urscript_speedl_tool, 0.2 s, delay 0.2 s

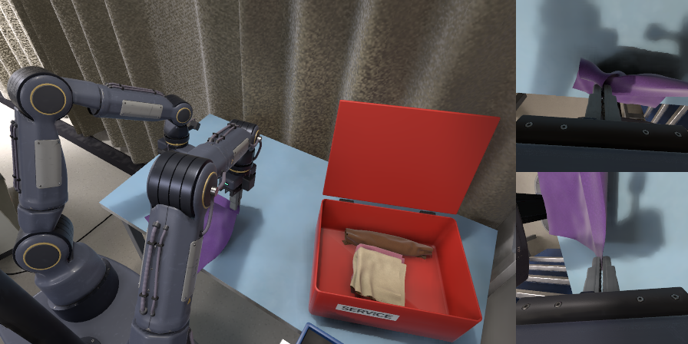R -65 731 583, -12 97 -19, 52 22 82, 2. L -244 731 687, -11 98 -19, 85 0 -53, 2. Base. Camera 868, 0 72 70, 100 0 0

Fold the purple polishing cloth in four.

speedl(in_tool([0.000, 0.079, 0.001, 0.05, -0.02, 0.01]), a=5) # right
rq_move(255) # right
speedl(in_tool([0.078, 0.001, 0.003, 0.02, -0.07, -0.01]), a=5) # left
rq_move(255) # left
set_base([0.000, 0.000, 0.00])
